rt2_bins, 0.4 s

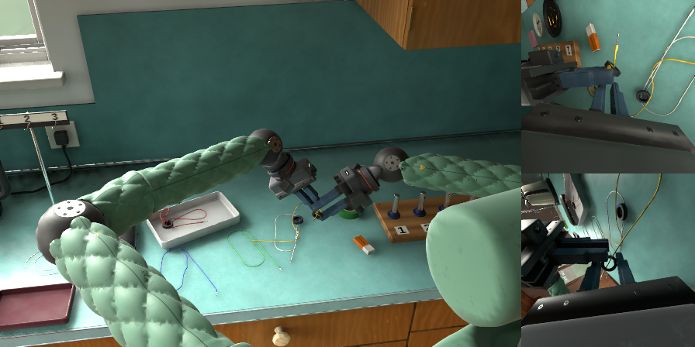R 756 -45 76, 3 86 -51, -3 -51 -86, 28. L 781 -42 81, -21 -58 -79, 35 71 -62, 10. Camera -200 372 889, 80 -22 -56, -28 -96 -2

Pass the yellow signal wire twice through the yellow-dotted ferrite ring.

0 128 128 128 128 128 128 254 132 137 140 128 128 128 232
